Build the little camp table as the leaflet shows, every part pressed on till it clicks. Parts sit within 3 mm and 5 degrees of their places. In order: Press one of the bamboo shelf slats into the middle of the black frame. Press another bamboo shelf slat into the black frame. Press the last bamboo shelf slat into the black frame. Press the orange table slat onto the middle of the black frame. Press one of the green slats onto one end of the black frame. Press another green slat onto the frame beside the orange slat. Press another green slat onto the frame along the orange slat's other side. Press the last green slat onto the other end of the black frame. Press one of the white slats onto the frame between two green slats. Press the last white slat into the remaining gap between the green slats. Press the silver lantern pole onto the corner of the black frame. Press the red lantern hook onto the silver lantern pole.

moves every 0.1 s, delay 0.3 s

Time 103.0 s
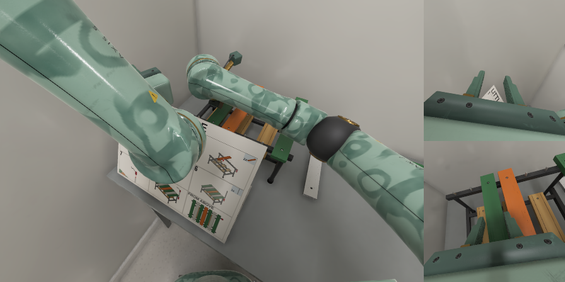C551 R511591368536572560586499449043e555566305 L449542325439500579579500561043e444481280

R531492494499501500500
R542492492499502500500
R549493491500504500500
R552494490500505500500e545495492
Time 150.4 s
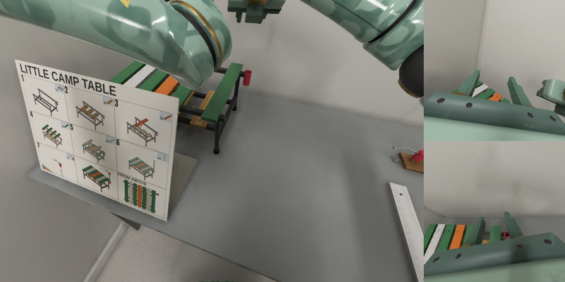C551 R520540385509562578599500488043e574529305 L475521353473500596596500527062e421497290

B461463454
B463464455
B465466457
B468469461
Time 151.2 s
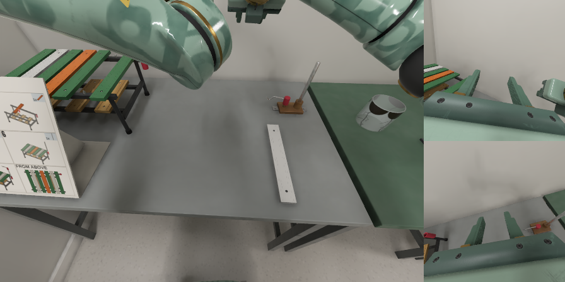C551 R520540385509562578599500489043e573529305 L475521353473500596596500527062e421497290

B490489487
L498500500 B494494493
hold
hold
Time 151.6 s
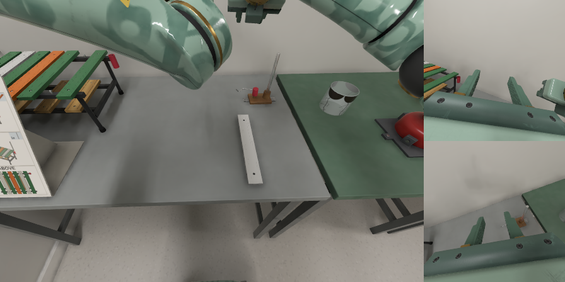C551 R520540385509562578599500489043e574529305 L475521353473500596596500527062e422497290

hold
hold
hold
hold
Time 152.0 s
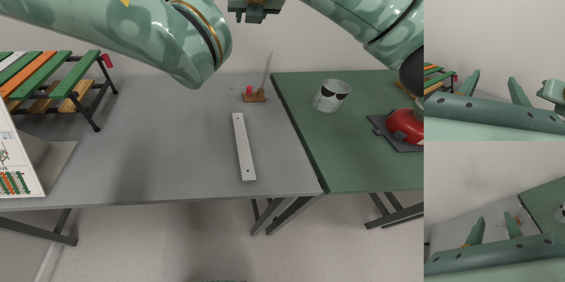C551 R520540385509562578599500489043e574529305 L475521353473500596596500527062e422497290

hold
L505508497498498499500
L511518494495497498500
L518529492491496497500
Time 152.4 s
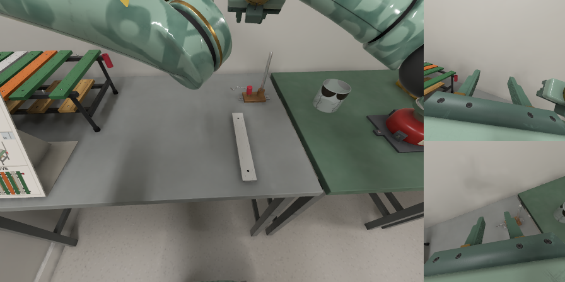C551 R520540385509562578599500488043e574529305 L475521353473500596596500527062e422497290

L523538491488495496500
L527544490486496495500
L530547489484498494500
L531547490483501494500
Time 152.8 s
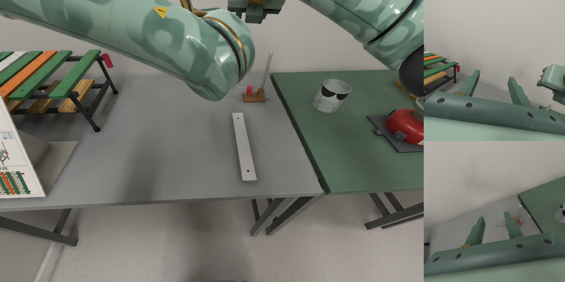C551 R520540385509562578599500488043e574529305 L480531350468511594595500532062e429498292

L532548492483504494500
L532547493484506494500
L532547494484508495500
L532546495485510496500
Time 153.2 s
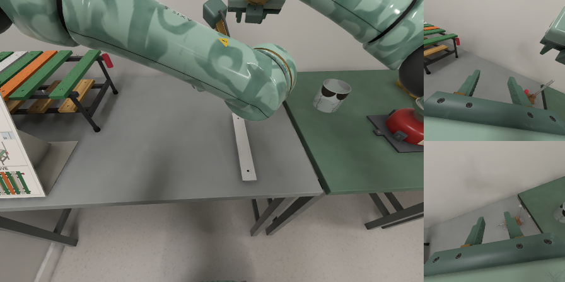C551 R520540385509562578599500488043e574529305 L494552346468535588594500534062e442505296

L531546495487511496500
L531547495488512497500
L529546496489512498500
L524540496491511499500
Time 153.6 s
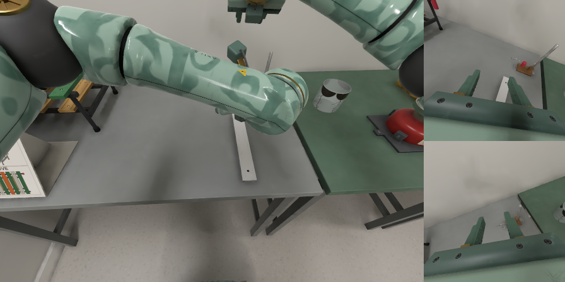C551 R520540385509562578599500488043e574529305 L508573343481557580597500523062e447520300

L519534496493509499500
L512526497496506499500
L506519499
L503512499
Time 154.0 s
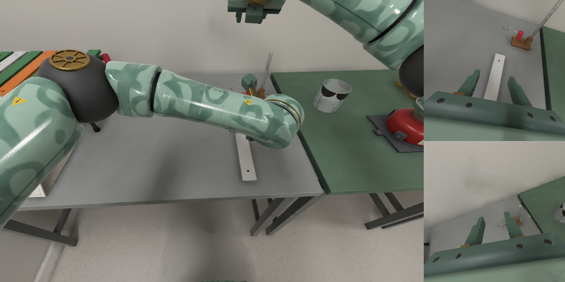C551 R520540385509562578599500488043e574529305 L520592341495570571600501507062e451535301

L501506500500501500500
hold
hold
hold
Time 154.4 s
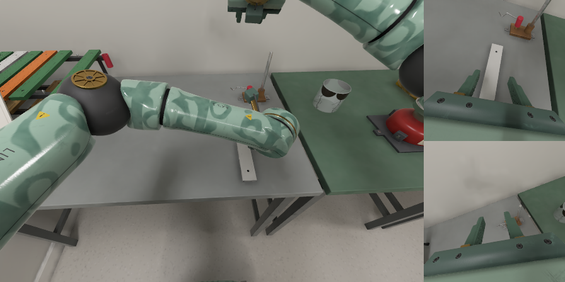C551 R520540385509562578599500488043e574529305 L523600340498572570600500503062e453541301

L498510498
L496521498500501500500
L497522499
L499520499
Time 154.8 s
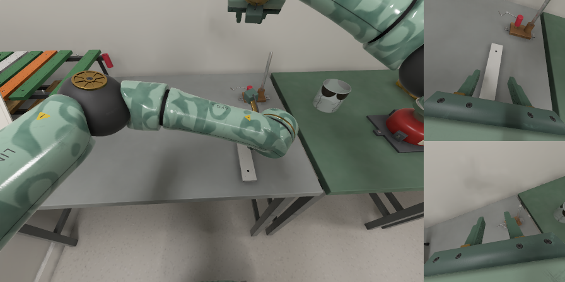C551 R520540385509562578599500488043e574529305 L522601341498572570600500502062e453542301

L500514499
L500509500
hold
L500501499
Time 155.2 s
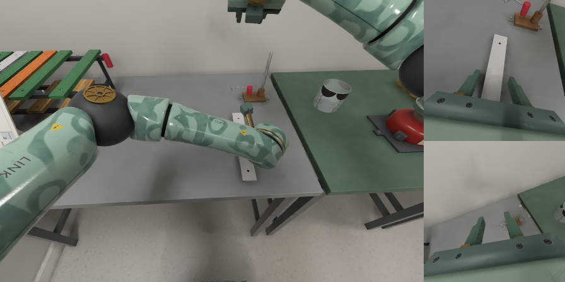C551 R520540385509562578599500488043e574529305 L522611340499572570600500502062e453547300

L500499499500500500460
L500499499500500500460
L500499500500500500460
L500500500500500500490
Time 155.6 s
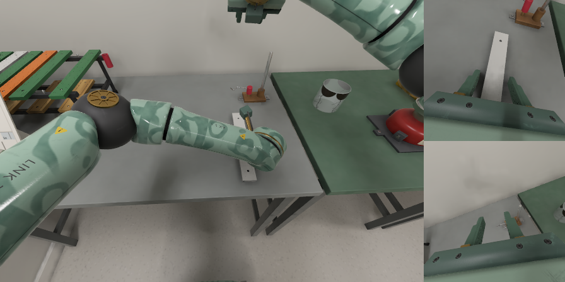C551 R520540385509562578599500488043e574529305 L522612340499572570600500502062e453549300

L500500499500500500490
L500500499500500500490
hold
hold
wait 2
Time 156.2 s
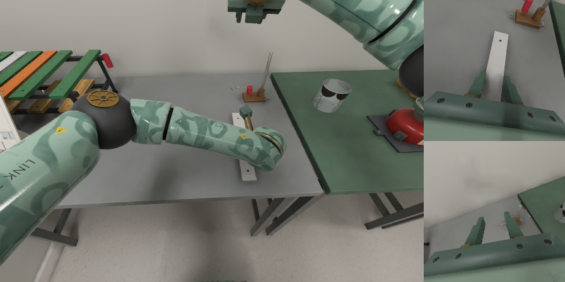C551 R520540385509562578599500488043e574529305 L522612340499572570600500502039e453549300

L500492499
L499484500
L492483502
L483486504500501500500
L471486508
L461483511
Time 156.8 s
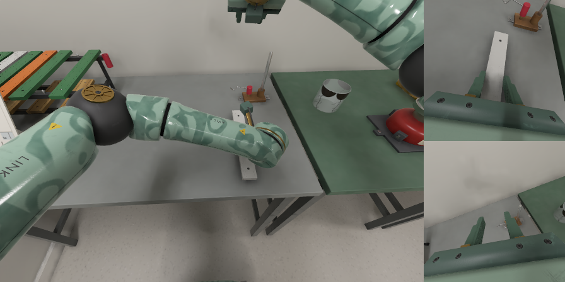C551 R520540385509562578599500488043e574529305 L521608340499572569600500502039e453547300

L455482512500501500500
L453481512
L453481512500501500500
L452481513500501500500
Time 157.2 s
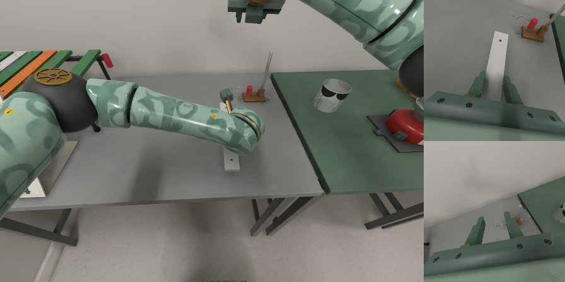C551 R520540385509562578599500489043e574529305 L507602344500572569600500500039e440542303

L453481513500501500500
L453481513500501500500
L453480513
L452480513500501501500
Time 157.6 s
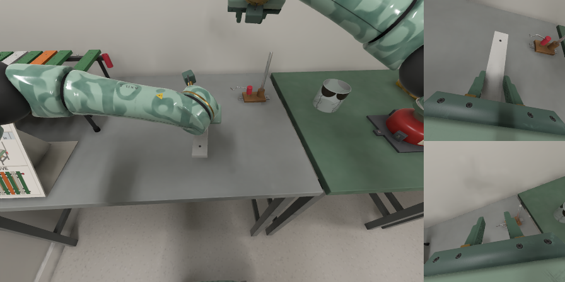C551 R520540385509562578599500489043e574529305 L483592351502572569600499498039e413535300

L453481512
L453480513500501500500
L453480513
L453480513e472492477
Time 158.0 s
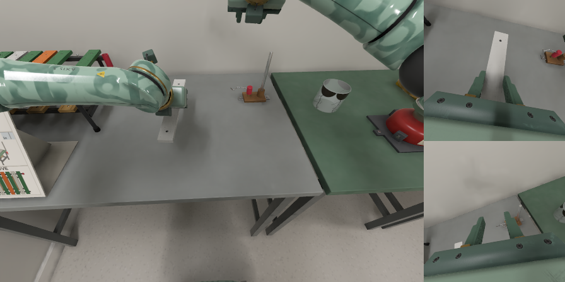C551 R520540385509562578599500489043e574529305 L462584357503572569600500496039e394531291

L452481513e476493478
L453481513e478497479
L453482514501499500500e482497481
L452483514
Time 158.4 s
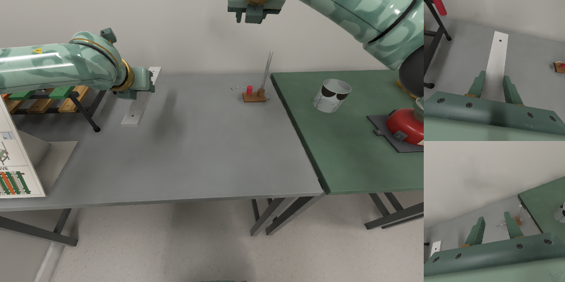C551 R520540385509562578599500489043e574529305 L444577363504572569600500495039e384529284

L451483513500499500500
L451485513500498500500
L451485515501497501500
L451487515500497501500
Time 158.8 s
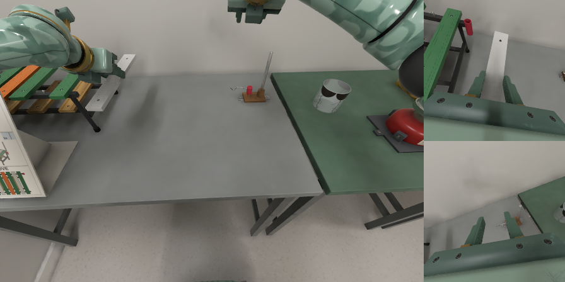C551 R520540385509562578599500489043e574529305 L423569370503572570600500496039e376528275

L451488514500497500500
L452489514501497500500
L457492513501497500500
L463495511500497501500
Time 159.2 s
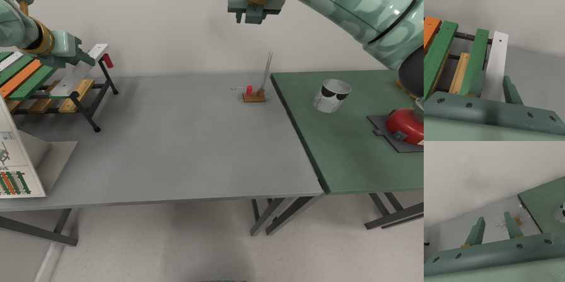C551 R520540385509562578599500488043e574529305 L401563377500572569600500500039e373528271

L472496509500498501500
L479499506501498500500e503497505
L488503503e501498502
L496506500e499504500
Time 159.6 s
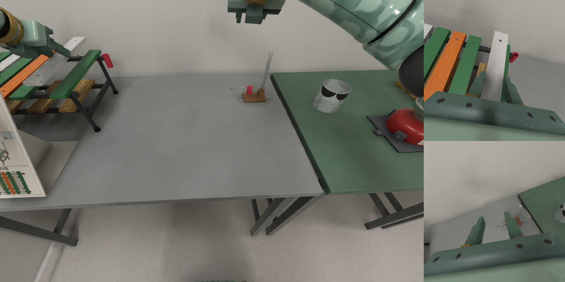C551 R520540385509562578599500488043e574529305 L383561383498572569600500504039e373529272

L500507499500500501500e499505500
L500505499e499501499
hold
hold
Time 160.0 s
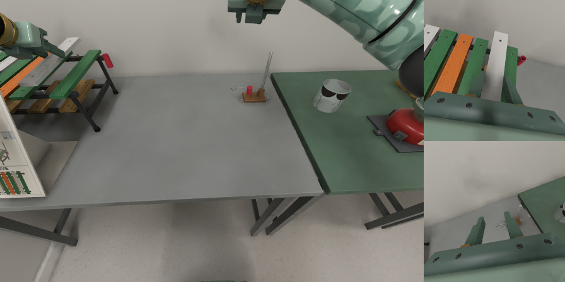C551 R520540385509562578599500488043e574529305 L378563384497571570600500505039e374529273

hold
hold
L501499500
hold
L500501499
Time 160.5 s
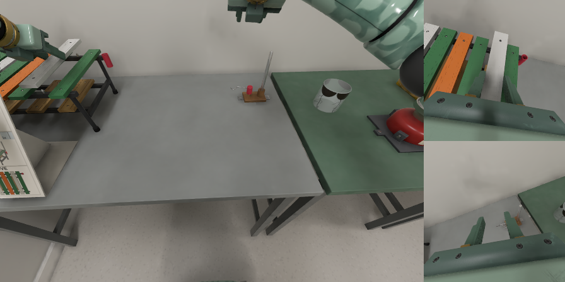C551 R520540385509562578599500488043e574528305 L378563384496571570600500505039e374529273

L499505499500501500500
L498508499
L498508499
L499507499
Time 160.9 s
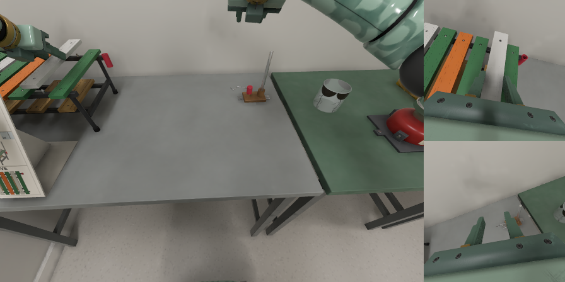C551 R520540385509562578599500488043e574528305 L378564384497571570600500505039e374529273

L500506499500501500500
L500506499
L500505499
L500506499
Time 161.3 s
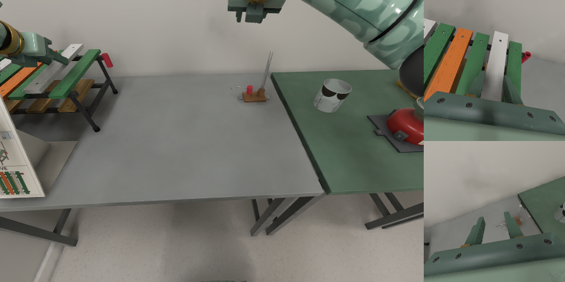C551 R520540385509562578599500488043e574528305 L378568384498572570600500503039e373531273

L500508499
L500511499
L500512500
L500515499
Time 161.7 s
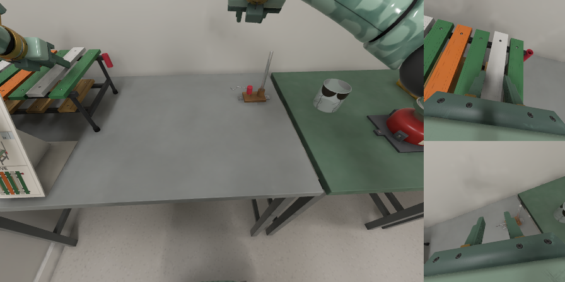C551 R520540385509562578599500488043e574528305 L377571384498572570600500503039e373532273

L500520500
L500522500
hold
hold
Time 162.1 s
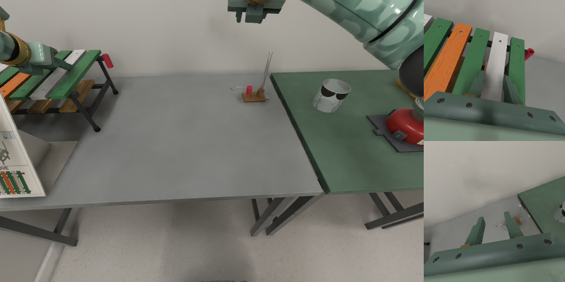C551 R520540385509562578599500488043e573529306 L377572384498569572600500503039e372534273

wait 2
L500513500
L500506500
L501501500
L501498500
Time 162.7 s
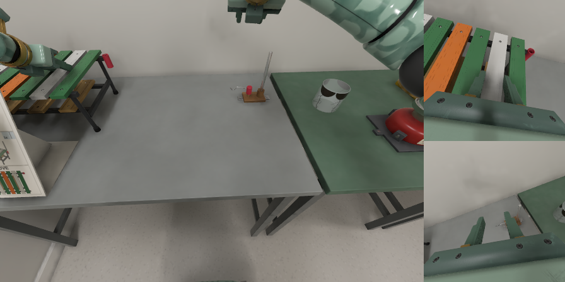C551 R520540385509562578599500488043e573529306 L377573384497569573600500504039e372535273

L501497500
hold
hold
hold
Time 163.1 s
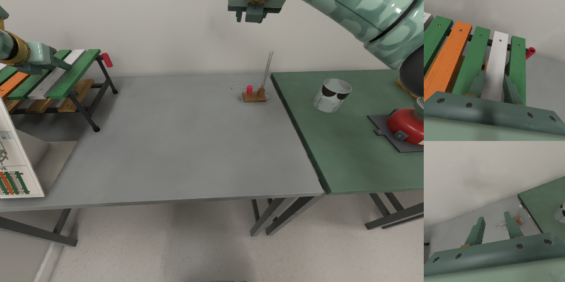C551 R520539385509562578599500488043e574528305 L377572383498571570600500503039e373534272

L501498499
L501500499500500500510
L500500499500500500504
L500500499
hold
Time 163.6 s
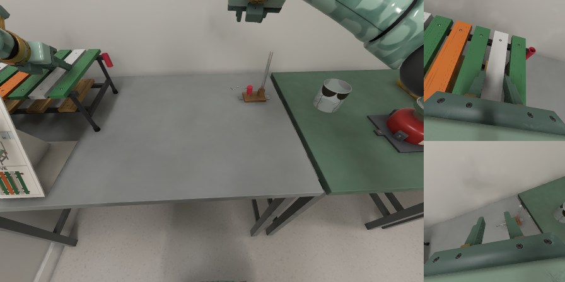C551 R520539385509562578599500488043e574528305 L377573384497571570600500504045e373534272

L500499499
L500495499
L500491499
L500488499
L502486499500500500503
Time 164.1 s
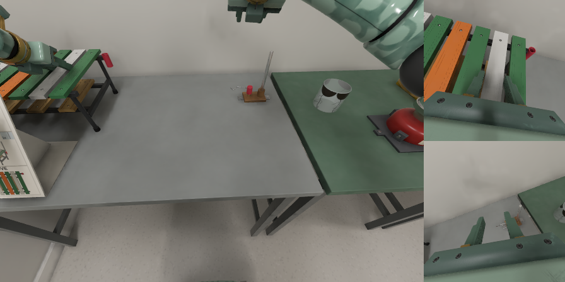C551 R520540385509562578599500488043e574528305 L377572384497572570600500504043e373534272

L510484497501499500500
L520483494502498500500e498489496
L532483491503498500500
L543484489504498500500
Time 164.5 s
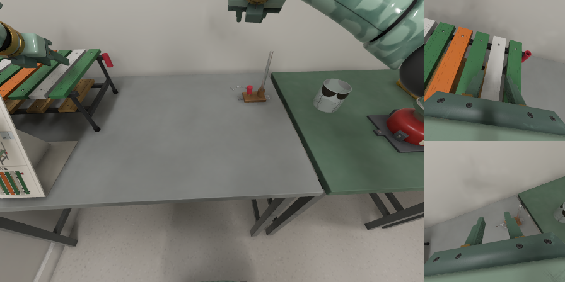C551 R520540385509562578599500488043e574528305 L378567383497571570600500504046e373532272

L549492489503497500500
L551500491502496500500
L552505493500495500500
L550508494499494500500e518493520
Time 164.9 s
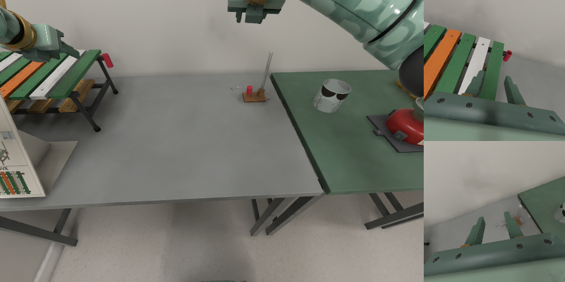C551 R520540385509562578599500488043e574529305 L394560379495568573600500507046e372528270

L545508494500495500500e519491519
L538507495500495499500e517494516
L528504495500496499500
L520503497500498500500
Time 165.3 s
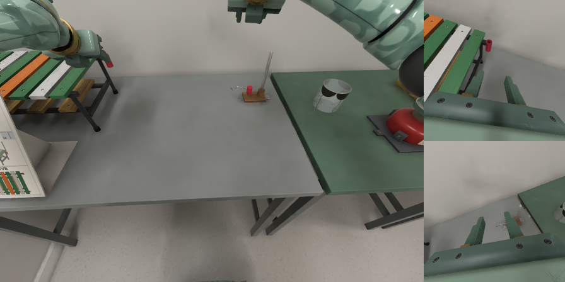C551 R520540385509562578599500488043e574528305 L416563376488567573599501515046e377526276

L510501499500499500500
L503500499
hold
hold
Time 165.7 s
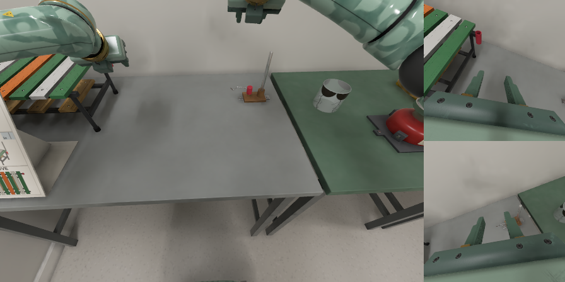C551 R520540385509562578599500488043e574529305 L427565375485567573598500520046e384524282

hold
B502498497
B504493493
B507488488
B510484484
